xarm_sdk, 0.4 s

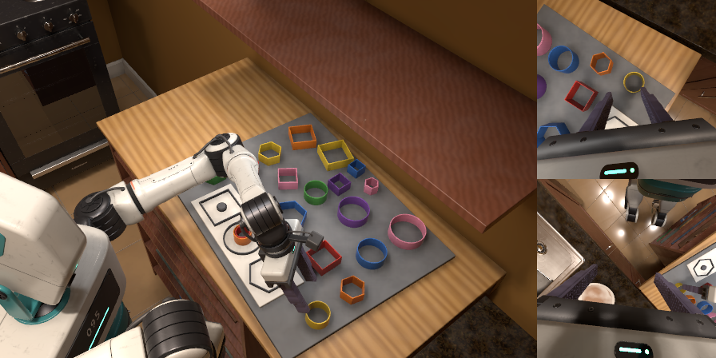R 418 -139 1173, 0 0 -100, 0 100 0, 128. L 520 186 976, 36 -1 -93, -5 -100 0, 63. Base. Camera 553 -322 1911, -14 64 -75, 98 21 0
right.set_servo_cartesian([417.6, -138.8, 1173.3, -180.0, 0.1, 180.0])
right.set_gripper_position(850)
left.set_servo_cartesian([520.3, 186.5, 975.6, -179.7, -21.2, -3.0])
left.set_gripper_position(421)
base.move(0.0, 0.0, 0.0)

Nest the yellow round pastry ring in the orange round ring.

right.set_servo_cartesian([417.6, -138.8, 1173.3, -180.0, 0.0, 180.0])
left.set_servo_cartesian([549.6, 162.7, 967.6, -180.1, -21.9, -3.0])
base.move(-0.1, 0.0, 0.0)
